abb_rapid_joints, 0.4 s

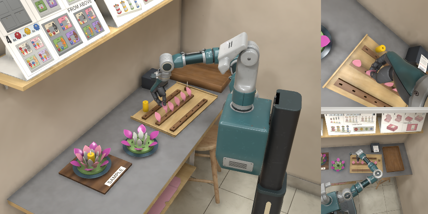R joints 113 79 -119 101 87 -73 38, 456 -393 86, -42 13 -90, 86 -24 -44, 0, tips 15 40 123, 23 52 125, 6 53 124, -10 41 58, -21 40 53. Torso joints 649. Base. Camera -10 1113 1125, 25 -79 -56, -95 -30 0
MoveAbsJ [112.7,79.3,-119.4,101.0,86.6,-73.4,37.7], vmax, fine, tool0;
g_MoveTo 0.0;
Set_thumb [15.0,40.2,123.4];
Set_index [23.4,52.3,125.1];
Set_middle [6.2,52.6,124.5];
Set_ring [-9.5,41.2,57.6];
Set_little [-21.3,40.1,52.5];
Set_torso [648.8];
Set_base [0.0,0.0,0.0];

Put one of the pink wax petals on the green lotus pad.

MoveAbsJ [113.3,78.6,-118.8,101.2,86.8,-75.0,38.9], vmax, fine, tool0;
Set_thumb [17.0,55.6,117.2];
Set_index [21.4,43.7,121.7];
Set_middle [5.2,45.2,120.5];
Set_ring [-10.5,42.2,56.6];
Set_little [-21.5,41.5,51.1];
Set_base [-0.1,-0.1,0.0];
